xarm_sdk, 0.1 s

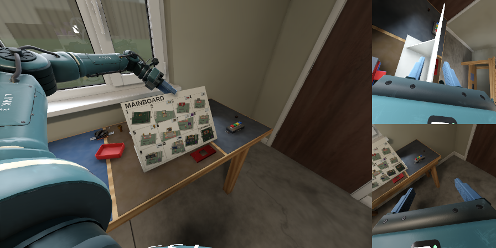R 418 -360 330, 72 43 -55, 51 -86 0, 100. L 576 369 265, 40 -66 -64, -44 -75 49, 46. Base. Head 28 34. Camera 107 42 469, 73 39 -56, 47 -88 0
right.set_servo_cartesian([417.5, -360.0, 330.4, 180.0, -56.5, 30.8])
right.set_gripper_position(773)
left.set_servo_cartesian([575.9, 368.6, 264.6, 142.7, -36.0, -6.5])
left.set_gripper_position(359)
base.move(0.0, 0.0, 0.0)
head.move(28.0, 34.0)

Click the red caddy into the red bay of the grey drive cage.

right.set_servo_cartesian([417.5, -359.9, 330.3, 180.0, -56.5, 30.8])
left.set_servo_cartesian([576.8, 371.3, 268.6, 142.7, -36.0, -6.5])
base.move(-0.2, 0.2, 0.0)
